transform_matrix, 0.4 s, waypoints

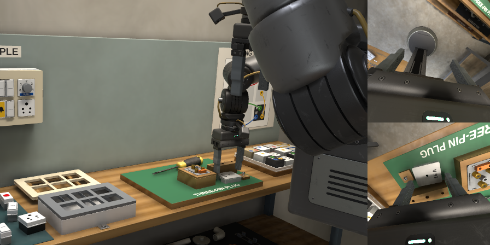R 539 -422 916, 0 0 -100, 39 92 0, 73. L 312 -48 1228, 0 0 -100, 0 -100 0, 110. Camera -69 762 1344, 54 -81 -22, -82 -56 7
right matrix: -0.919 0.394 0.000 0.539 0.394 0.919 0.003 -0.422 0.001 0.003 -1.000 0.916; gripper: 0.073
left matrix: 1.000 0.000 0.000 0.312 0.000 -1.000 0.000 -0.048 0.000 0.000 -1.000 1.228; gripper: 0.110

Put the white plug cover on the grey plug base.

right matrix: -0.919 0.394 0.000 0.539 0.394 0.919 0.003 -0.423 0.001 0.002 -1.000 0.900
left matrix: 1.000 -0.002 -0.001 0.313 -0.002 -1.000 -0.001 -0.048 -0.001 0.001 -1.000 1.228
